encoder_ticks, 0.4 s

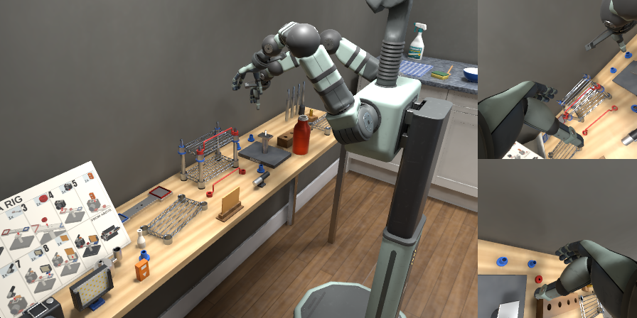R joints 127 -14 12 73 36 -26 35, 641 -155 234, 1 1 -100, 76 -65 0, 70, tips 12 -2 105, 18 81 105, 3 80 106, -10 81 103. L joints 154 22 53 106 58 -16 -9, 504 109 407, 0 1 -100, -100 0 0, 81, tips 13 10 103, 18 -89 104, 3 -89 105, -11 -90 102. Torso joints 837. Base. Camera -281 1314 914, 49 -72 -49, -82 -57 1
3495,1884,2182,2879,2456,1757,2451,70,12,-2,105,18,81,105,3,80,106,-10,81,103,3796,2298,2648,3255,2709,1861,1941,81,13,10,103,18,-89,104,3,-89,105,-11,-90,102,837,0,0,2048

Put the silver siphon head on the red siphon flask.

3499,1883,2184,2885,2458,1759,2453,70,13,-2,105,18,81,105,3,80,106,-10,81,103,3798,2302,2648,3260,2709,1861,1943,81,13,10,103,18,-89,104,3,-89,105,-11,-90,102,837,31,78,2152
